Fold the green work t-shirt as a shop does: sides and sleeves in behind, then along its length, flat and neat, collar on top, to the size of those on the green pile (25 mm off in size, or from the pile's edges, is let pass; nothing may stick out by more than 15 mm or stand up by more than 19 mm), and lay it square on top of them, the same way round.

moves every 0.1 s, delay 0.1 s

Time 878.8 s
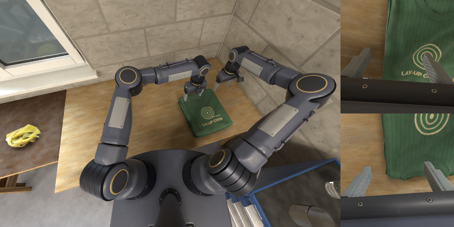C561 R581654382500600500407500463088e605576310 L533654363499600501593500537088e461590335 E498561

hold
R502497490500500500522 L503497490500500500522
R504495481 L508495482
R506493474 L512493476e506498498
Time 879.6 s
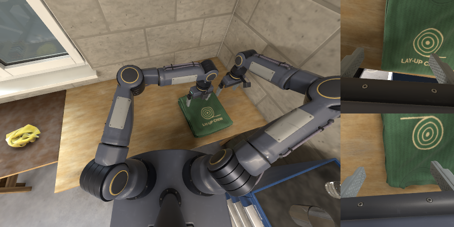C561 R585650369500600500407500463110e609568298 L540651351499600500593500537110e464587333 E498561

R505494478 L509495480
R502497488 L505497488
R500499496
R499499499
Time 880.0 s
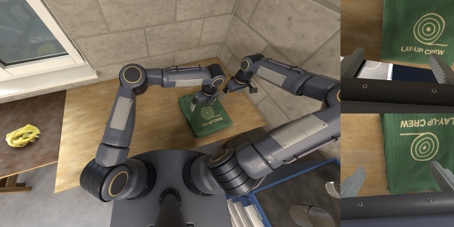C561 R587648361500600500407500463110e610563290 L544649343499600501593500537110e467585332 E498561

hold
R500498498 L500499497
R503497492 L502498490
R507496484 L503496483
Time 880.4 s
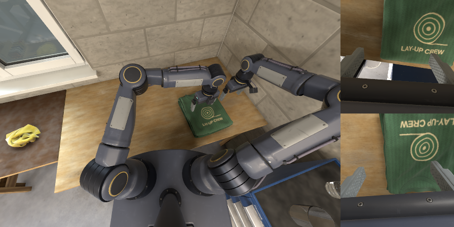C561 R587648360500600500407500463110e610563290 L544649343499600500593500537110e467585332 E498561

R510495478 L505495477e504498498
R512494475 L506494473e506498498
R513494474 L506494471e507496497
R513494474 L506494471
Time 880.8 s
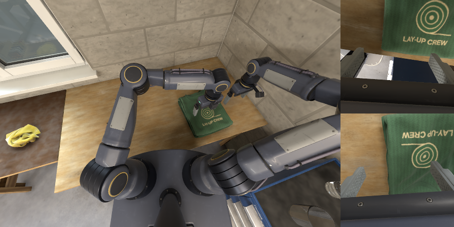C561 R592647352500600500407500463110e610559282 L547647334499600500593500537110e469583331 E498561

R511495477 L506495475
R508496482 L505496480
R504497490 L502498489
R501498496
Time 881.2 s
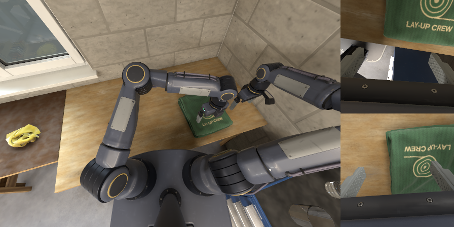C561 R597645343500600500407500463110e608553273 L550645324499600501593500537110e472581329 E498561

hold
hold
R497508498500500500497 L498509498501500499472
R495518496e508510504 L498519498501500498500e497510505
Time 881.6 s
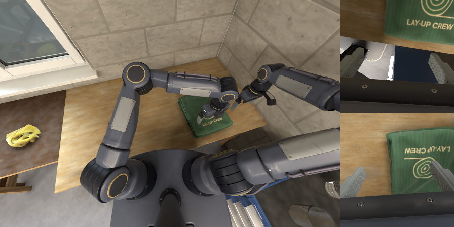C561 R597645342500600500407500463110e607552272 L550645323499600500593500537110e472581329 E498561

R493525495e510513506 L498526498501500497500e496515507
R493528495e509513508 L497529498501500497500e495515507
R492531494500500500497e509514511 L496533498501500497500e495515506
R491533494e510516512 L496535498502500496500e496516506
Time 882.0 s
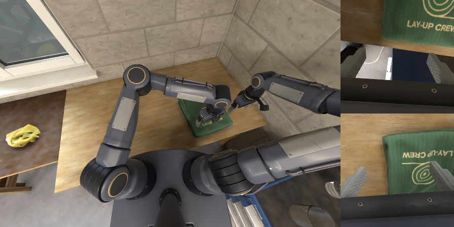C561 R595653340500600499407499463107e611557274 L549654322503600502593497537104e470586331 E498561

R491535494501500499497e510518514 L497537498502500496500e496517506
R491534493 L497535498501500496500e498517505
R491532494500500500497 L497533498501500496500e497517505
R492529495 L497531499502500497500e498517504
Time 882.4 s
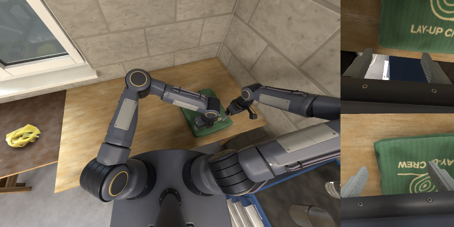C561 R591671338500600500407500463101e615564280 L548672322508600504593491537082e469593334 E498561

R493525495500500500497 L497527498501500497500
R495520495 L497521498501500498500
R496511497501500500497 L498511499501500499500
L499503499
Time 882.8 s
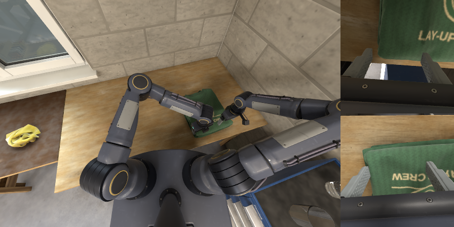C561 R589682336500600499407500463095e617571286 L547683322512599505592487537082e468599335 E498561

R499498499500500500497
L499499499
R500499500500500500497
hold
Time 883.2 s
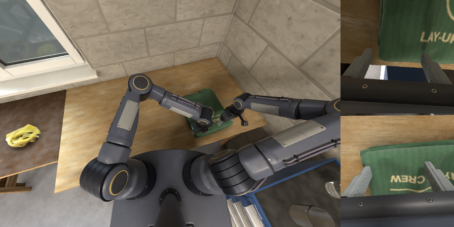C561 R588683336500600500407500463089e618572286 L547685322513599506592486537082e468599335 E498561

R499499499500500500497
hold
R499499499500500500497 L500499499500500500462
R500501499 L503499501498500504500
